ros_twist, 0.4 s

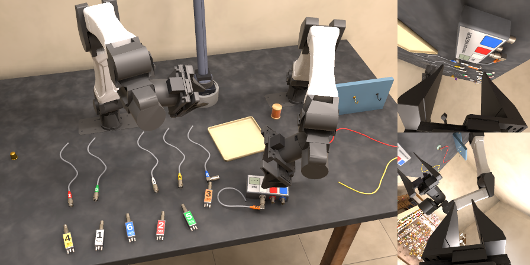R 326 -73 289, -20 95 -25, -85 -4 52, 30. L 399 81 70, -27 -66 -70, 95 -31 -8, 75. Camera 1065 -229 939, -69 14 -71, 20 98 0

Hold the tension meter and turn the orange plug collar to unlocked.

right_twist: {linear: {x: 0.000, y: 0.000, z: 0.000}, angular: {x: 0.00, y: 0.00, z: 0.00}}
right_gripper: {position: 0.030}
left_twist: {linear: {x: 0.007, y: -0.011, z: -0.023}, angular: {x: -0.01, y: -0.09, z: 0.00}}
left_gripper: {position: 0.075}
